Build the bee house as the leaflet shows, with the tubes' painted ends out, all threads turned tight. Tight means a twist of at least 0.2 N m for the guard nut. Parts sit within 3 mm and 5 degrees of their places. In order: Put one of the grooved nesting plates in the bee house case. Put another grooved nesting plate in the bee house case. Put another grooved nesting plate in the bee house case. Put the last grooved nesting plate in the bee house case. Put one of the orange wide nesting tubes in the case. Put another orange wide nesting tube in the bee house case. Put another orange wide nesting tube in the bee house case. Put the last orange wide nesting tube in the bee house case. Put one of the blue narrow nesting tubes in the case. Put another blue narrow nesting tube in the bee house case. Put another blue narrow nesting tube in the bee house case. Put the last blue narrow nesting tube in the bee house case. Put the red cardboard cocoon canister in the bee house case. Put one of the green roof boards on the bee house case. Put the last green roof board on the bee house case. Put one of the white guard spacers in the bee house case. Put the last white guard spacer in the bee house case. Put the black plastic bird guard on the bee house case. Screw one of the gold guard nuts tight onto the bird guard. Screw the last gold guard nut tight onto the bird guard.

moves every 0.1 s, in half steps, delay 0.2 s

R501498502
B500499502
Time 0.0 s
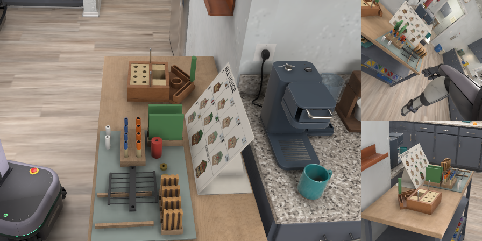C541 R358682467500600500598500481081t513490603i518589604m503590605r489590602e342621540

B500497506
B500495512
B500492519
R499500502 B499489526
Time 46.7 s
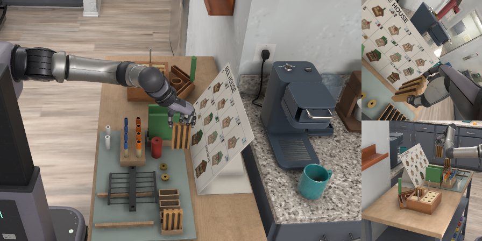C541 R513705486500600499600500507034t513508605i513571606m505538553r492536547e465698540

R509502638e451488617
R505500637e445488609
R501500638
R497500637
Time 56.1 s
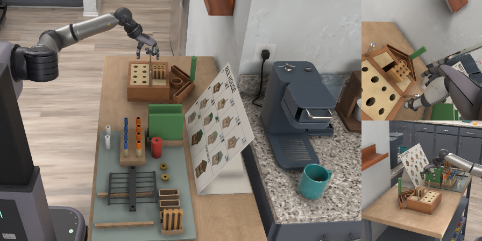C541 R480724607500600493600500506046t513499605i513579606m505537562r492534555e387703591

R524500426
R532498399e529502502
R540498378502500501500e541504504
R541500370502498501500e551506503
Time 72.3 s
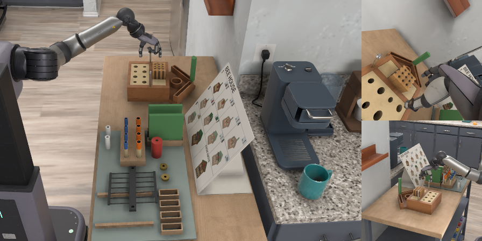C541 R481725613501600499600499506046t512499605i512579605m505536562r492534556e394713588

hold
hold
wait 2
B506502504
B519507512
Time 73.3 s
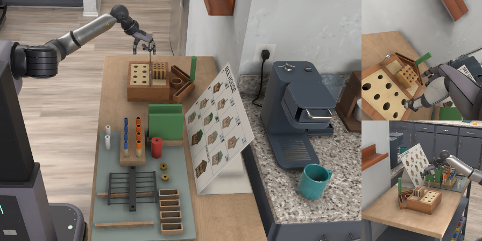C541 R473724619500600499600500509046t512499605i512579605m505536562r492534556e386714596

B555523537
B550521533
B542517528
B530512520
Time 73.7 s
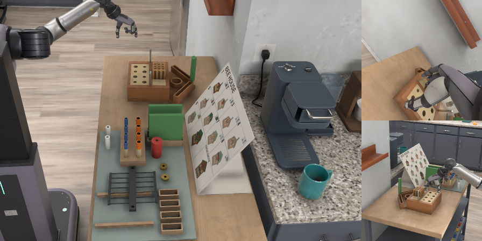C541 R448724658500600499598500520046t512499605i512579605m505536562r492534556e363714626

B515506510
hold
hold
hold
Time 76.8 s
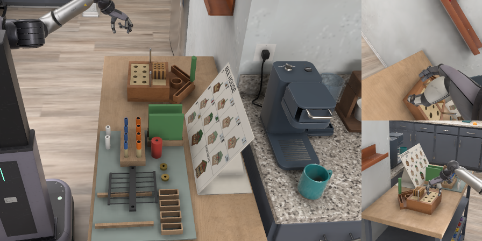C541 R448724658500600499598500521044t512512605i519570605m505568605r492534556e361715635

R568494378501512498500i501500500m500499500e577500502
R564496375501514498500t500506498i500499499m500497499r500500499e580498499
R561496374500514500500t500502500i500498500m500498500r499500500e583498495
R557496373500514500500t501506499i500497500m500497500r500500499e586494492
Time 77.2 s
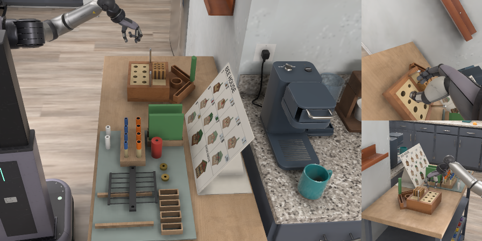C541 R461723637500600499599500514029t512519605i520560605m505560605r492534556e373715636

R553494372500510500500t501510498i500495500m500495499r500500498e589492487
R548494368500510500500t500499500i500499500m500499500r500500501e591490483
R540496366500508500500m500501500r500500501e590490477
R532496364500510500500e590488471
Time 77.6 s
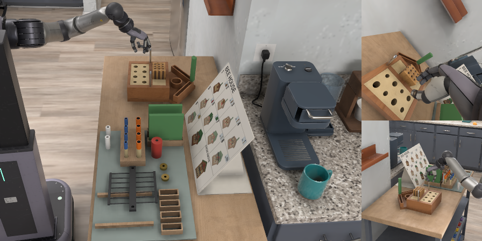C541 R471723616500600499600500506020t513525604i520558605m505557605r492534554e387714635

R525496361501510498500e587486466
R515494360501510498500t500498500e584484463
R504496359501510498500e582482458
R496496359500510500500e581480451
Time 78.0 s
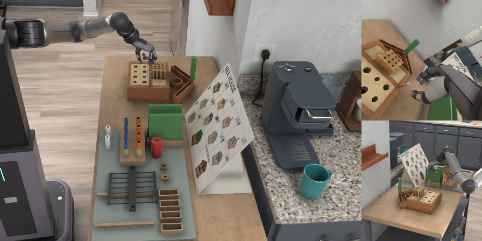C541 R478722593500600500600500500024t512522604i520558605m505558605r492534555e403712630

R490496359500510500500e579478446
R487496361500510500500e578474440
R485496360500510500500e576470433
R485504362500510500500
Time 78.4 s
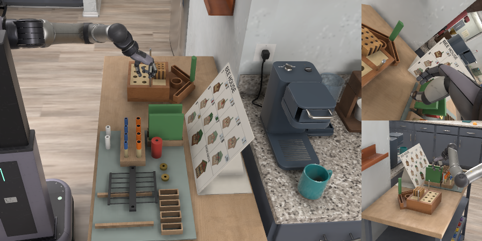C541 R478722568500600500600500495025t512520604i520558605m505558605r492534555e417709622

R486518366500512500500
R486544385500512500500
R490576420500512500500
R492590456498510499500
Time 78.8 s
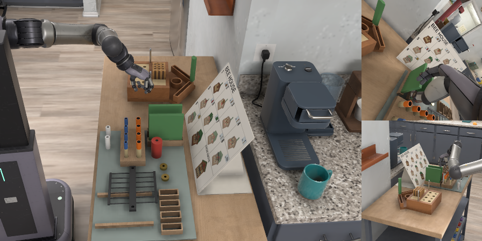C541 R476723542500600501599500488025t512520604i520558605m505558605r492534555e433701607

R495582482498508499500
R497556495
R499530498
hold
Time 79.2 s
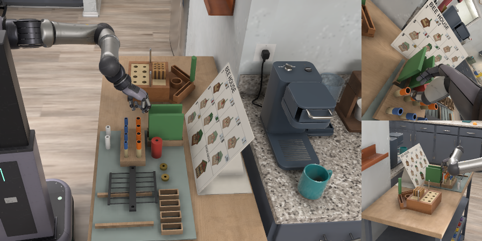C541 R475736534500600500598500482025t512520604i520558605m505558605r492534555e434700606

hold
hold
hold
hold
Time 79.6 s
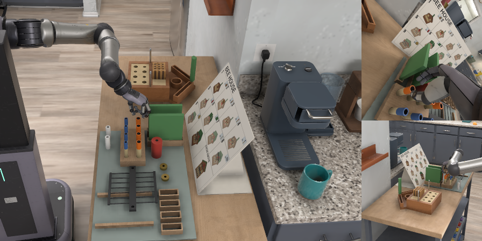C541 R475740534500600500598500482025t512520604i520558605m505558605r492534555e433700606

hold
hold
hold
R499502498
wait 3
R495516496500502500500
R493532496t500504500i500497500m500496500
R492544498t500505500i500496500m500495500
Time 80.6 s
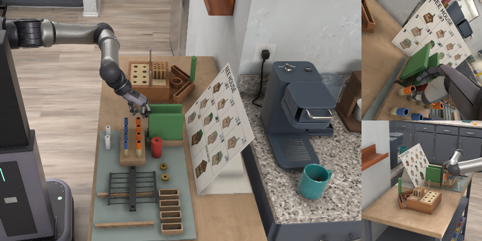C541 R475740534500600500598500482025t512520604i520558605m505558605r492534555e433700606

R496542499i500496500
R496528499t500504500i500496500m500495500
Rt500503500i500496500m500495500
Rt500504500i500495500m500495500
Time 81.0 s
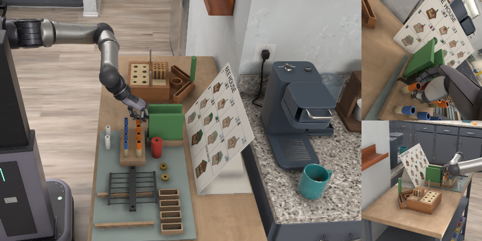C541 R475746534500600500598500481017t512524604i520554605m505554605r492534555e433700607

R499500498t500499500i500495500m500501500
Rt500501500i500498500m500499500
R499498498t500505498i500499499m500497498
R499482498t501511497i499498499m500495498r500500497
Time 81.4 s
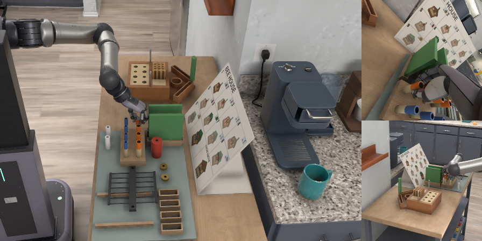C541 R474748534500600500598500481013t513525605i520550606m505551606r492534555e433701607

R497464497t501509498m500496499
R499452498t501508498i499497499m500496499
R497452497r500500498
R499466498i499496498r500500498
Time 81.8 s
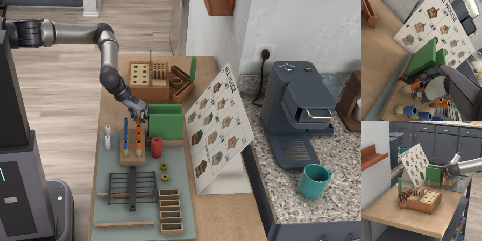C541 R475745534500600500598500481011t513527604i520551605m505550605r492534553e433700607

Rr500500498
hold
Rr500500498
hold
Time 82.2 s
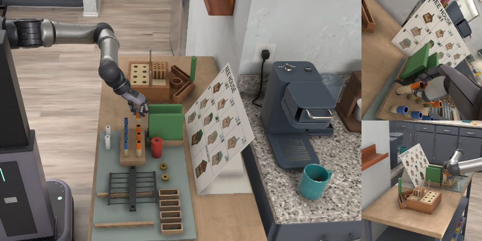C541 R474739534500600500598500481011t513527604i520551605m506550606r492534551e433700607

R499496498502500501500
R498480499r500501499
R499460504502496501500
R501436523504492501500
R505422547503488503500e490510512
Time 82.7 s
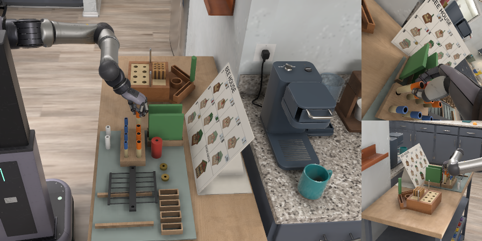C541 R475738534500600500598500481011t513527604i520551605m506550606r492534549e433700606

R510432580505488504500t500507498r500501499e474522532
R514454606505488504500t500508498i500496499m499495498e458530550
R515478625505488504500t500509497m499494497e444530561
R515492632505488504500t501510497i499495499r500501499e437528565
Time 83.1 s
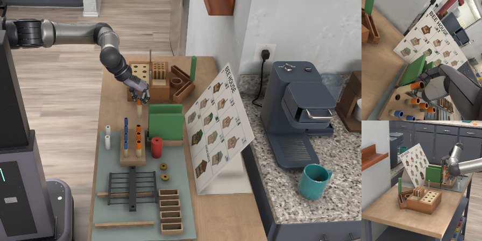C541 R476726544498600502599502487011t513527604i520551605m506550606r492535548e430703611

R512498633505488504500e434524562
R509500632508488502500e433520557
R502498632508488502500e432514553
R494498632506488502500e427516549
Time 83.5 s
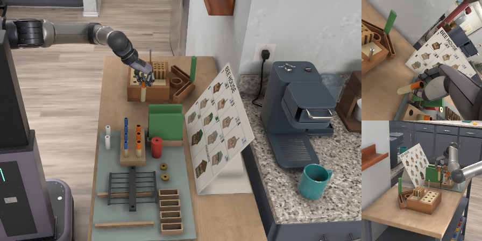C541 R478724564496600504600504493010t513527604i520550605m505549605r492536547e421706619

R487498634505488504500e426512545
R480498632505488504500e425508542
R473498632505488504500e424506538
R466498628505488504500e423506533
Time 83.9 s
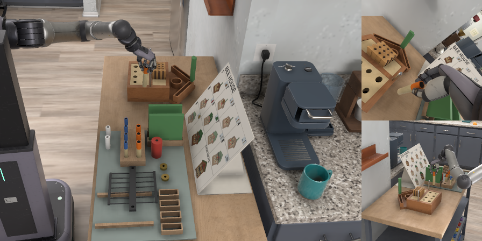C541 R478724588494600507600506500010t513527604i520551605m505549605r492536547e409709628

R462498628505488504500e422504529
R458500625505488504500e427504522
R461510618505488504500e430504517
R465520604503488503500e441508509
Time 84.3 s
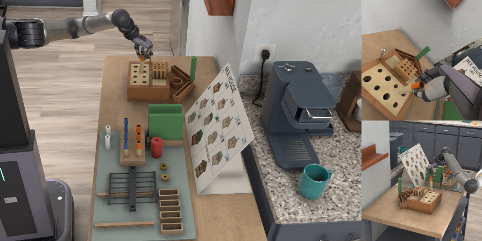C541 R472724614491599509599508509010t513527604i520551605m505549605r492536547e392710635

R475532570503490503500
R487538536
R495530509
R498516499502498501500
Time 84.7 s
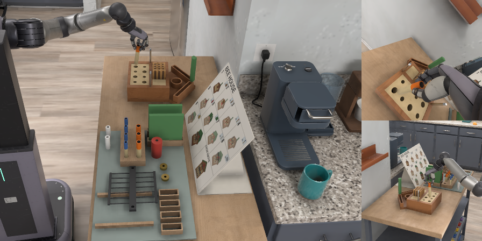C541 R467727630489599510598510515010t513527604i520551605m505549605r492536547e384711637

Rt500510497i499494498
hold
hold
hold
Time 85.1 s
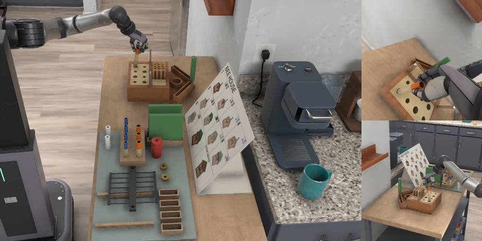C541 R467731631488599511598510516010t513527604i520550605m505549605r492536547e382712636

hold
R499504496504500501500
R502508494506502502500
R505508491506502502500
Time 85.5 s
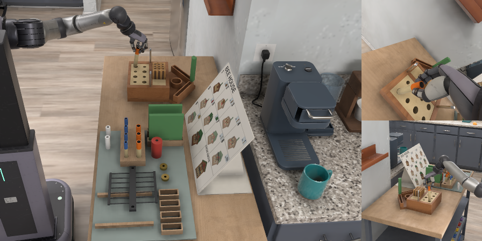C541 R467731631488599511598510517010t512527604i520550605m505549605r492536547e382712636

R507504490502500499500
R497502497494500492500
R485502508486500483500
R474504517480500475500e444540485
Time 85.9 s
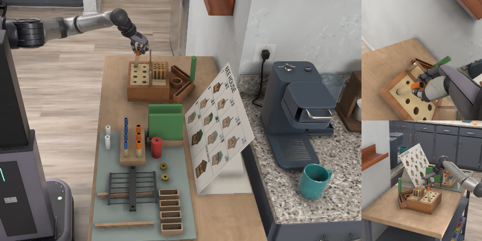C541 R468732630487598513598510516010t512527604i520550605m505549605r492536547e383712636

R473504521478500475500e441544480
R479504515484500483500
R490502505492500491500
hold
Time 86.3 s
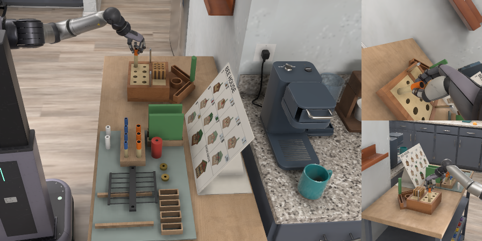C541 R465733633500600502599499516010t512527604i520550605m505549605r492536547e375718634

hold
hold
R496518499
R496540501498500499500
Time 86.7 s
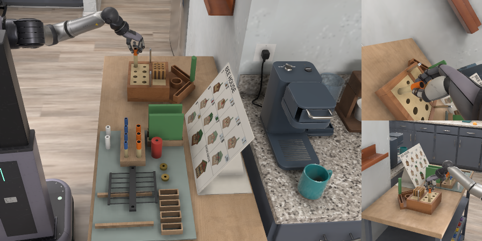C541 R464733634502600500599498516010t512527604i520550605m505549605r492536547e372719633

R496558499e488526484
R498562499t500507498i499496499m500497499e491528483
R499550498t500502500i500499500m500499500e494524484
R499534498t500499500i500501500m500501500
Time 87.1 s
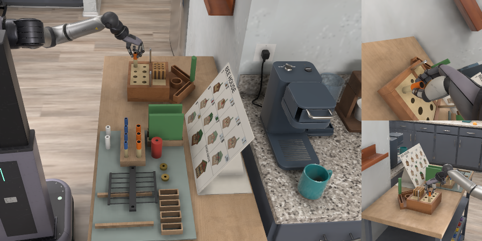C541 R464740634503600499599498516010t512527604i520550605m505549605r492536547e370721632

R497518497t500498500i500502500m500502500
Rt500497500i500503500m500503500
Rt500496500i500504500m500504500
R499498498t500495500i500505500m500506500r500499504
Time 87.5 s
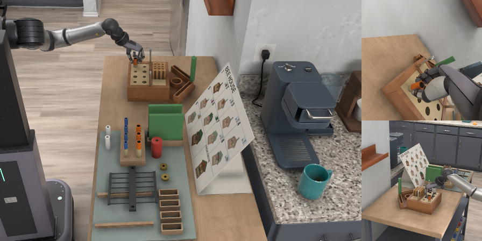C541 R464746634503600499599498516014t512525604i520552605m505551605r492536547e369725630

Rt501497500r500498505
Ri500503500r500498506
Rr500499505
R499488498m501501500
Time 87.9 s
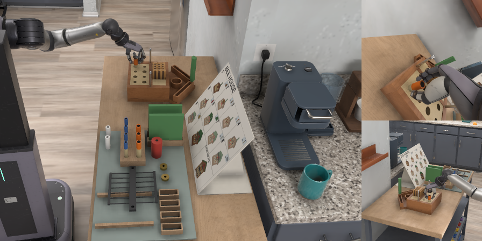C541 R464746634503600499599498516024t512521604i520557605m505557605r492535551e368725630

R499472498
R500442494500504500500e520478516
R504414487502510501500e530464524
R511402464502516501500r500499501e543460525
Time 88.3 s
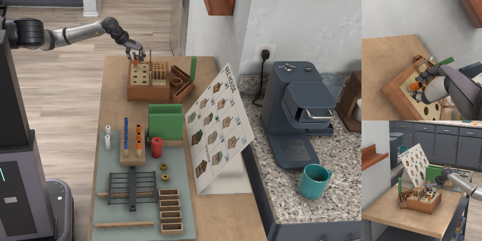C541 R464744634503600499599498516025t513521604i520558605m505558605r492534555e369724630

R524410432502520501500e561460520
R535438402499522502500e574472512
R546468382499522502500e584484500
R548488373499522502500e584492492
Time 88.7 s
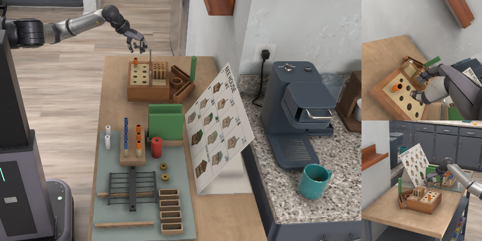C541 R468727625502600499600498505025t513521604i520558605m506558605r492533556e378717635

R547498370500520500500e586494484
R543500369500520500500e585494480
R539502368500520500500e587492474
R533500368500520500500e584490469
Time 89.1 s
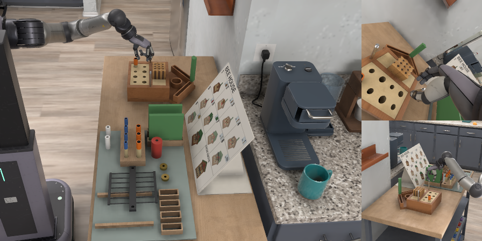C541 R476726603501600499600499492025t513521604i520558605m506558605r492533556e393715633

R525500366500520500500e582490464
R516500363500520500500e578488461
R508502361500520500500e578486456
R501502363500520500500e574484453
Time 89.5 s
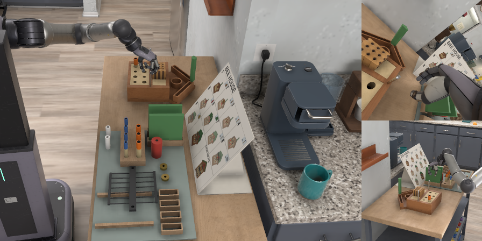C541 R481726583501600500598499482025t513521604i520558605m506558605r492533556e404714629

R493502362500520500500e571482450
R485500362500520500500e568480447
R479500362500520500500e567474443
R476502363500520500500e564472440
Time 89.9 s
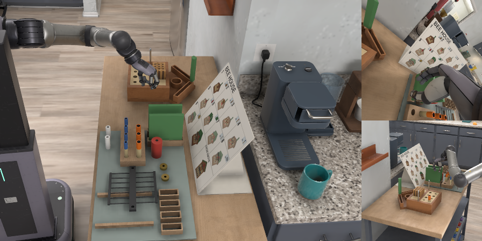C541 R482727559500600500595500470025t513521604i520558605m506558605r492533556e417711621

R475506365500520500500
R476522376500520500500
R479548396500520500500
R484564426500518500500
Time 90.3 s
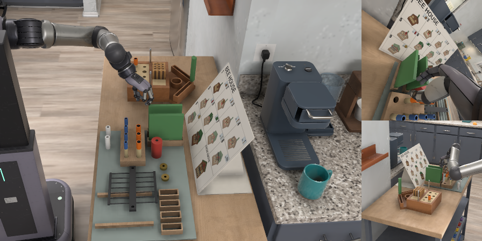C541 R478728536500600500591500459025t513521604i520558605m506558605r492533556e429705610

R489564459498516501500
R495548482
R497526495
R499510498500502500500
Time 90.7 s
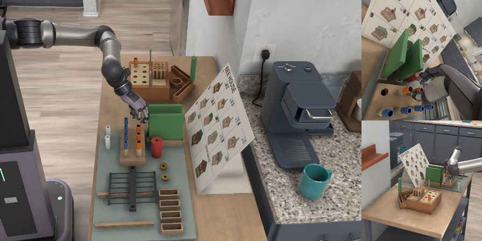C541 R476738524500600500586500450025t513521604i520558605m506558605r492533556e435701603

hold
hold
hold
hold
hold
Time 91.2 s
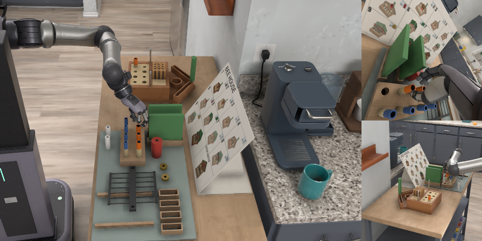C541 R476740524500600500586500448025t513521604i520558605m506558605r492533556e434702604

R497516497501500498500
R497532497t500504500i500496500m500495500
R496542499t500505500i500495500
R498540499i500495500m500495500
R498528499t500504500i500494500m500494500
R499514498t500504500i500495500m500495500
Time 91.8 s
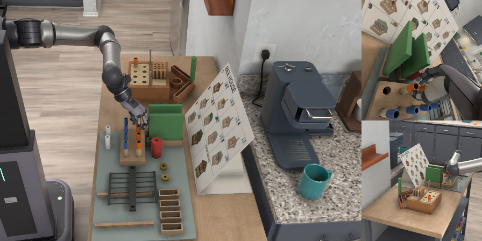C541 R475744523501600500586500448019t513523604i520555605m506555605r492533556e434702604

Rt500502500i500494500m500494500
Rt500503499i500498499m500499499
Rt501508497i499497498m499498498r500501498
R499498498t501513496i499496498m499497498r500500497
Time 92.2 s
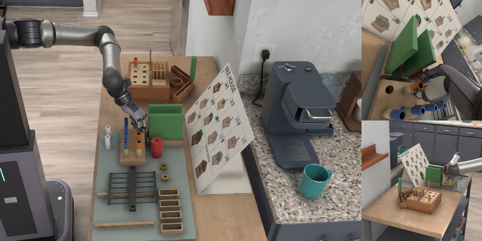C541 R475748524501600500586500448012t513525605i520550606m506550606r492533556e434702604

R499482498
R499464498i499494498m500495498r500500498
R497452497r500500498
R497452497t500509498r500500498
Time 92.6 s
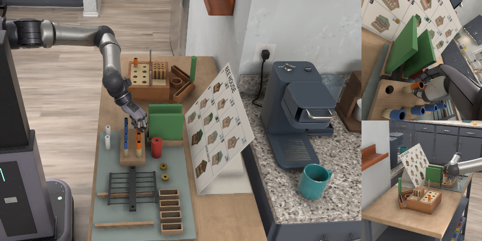C541 R476746524500600500586500448010t513528604i520551605m505551605r492534553e434702604

R497466497t500509497r500500498
R499482498
Rr500500498
hold
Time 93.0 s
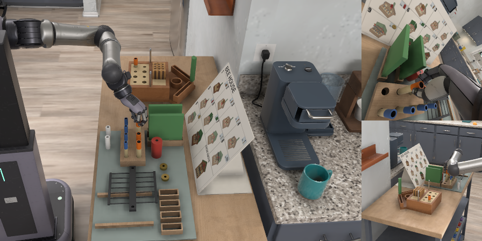C541 R475739523501600500586500448010t513528604i520550605m505550605r492534551e434701604

hold
R498482501502498501500r500501498
R498464508502494501500
R500444534504492501500
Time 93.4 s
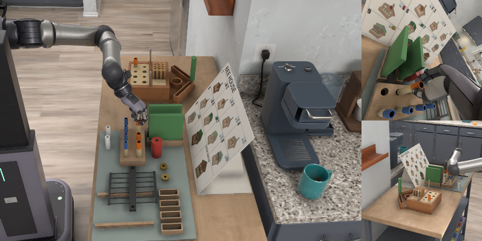C541 R476739524500600500586500448010t513528604i520550605m505550605r492534549e434701604

R504438564504488501500e477524529
R507442596506486502500r500501499
R508450613506486502500
R510456622506486502500
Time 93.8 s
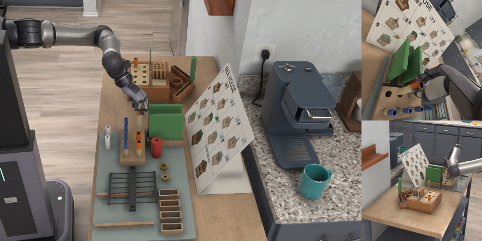C541 R476728533500600502589501454010t513528604i520550605m505550605r492535547e431704607

R509458624506486502500
R508456626506486502500
R507456625506486502500e454516541
R505456625508484502500e458514536
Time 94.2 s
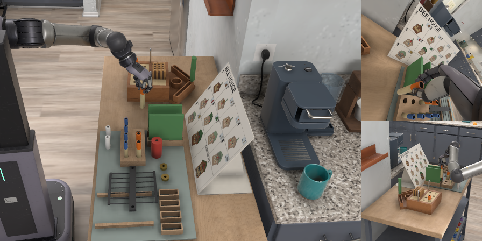C541 R478722552498600504592503461010t513528604i520550605m505550605r492536547e425707615

R503458624507484504500e461510532
R500458625507486504500e459490540
R498458625505486504500e455476547
R496456624506486502500e451460552
